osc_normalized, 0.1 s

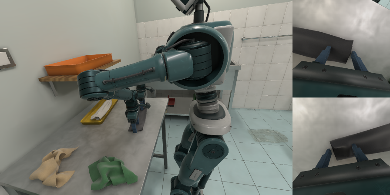R 382 -203 837, 0 6 -100, -13 99 6, 66. L 351 39 837, 1 -5 -100, -14 99 -5, 66. Base. Camera 64 645 1330, 29 -86 -42, -96 -27 -10

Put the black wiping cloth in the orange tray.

[0.001, 0.000, -0.008, 0.000, 0.000, 0.000, -0.19, 0.001, -0.001, -0.011, 0.000, 0.000, 0.000, -0.20, 0.000, 0.000, 0.000]
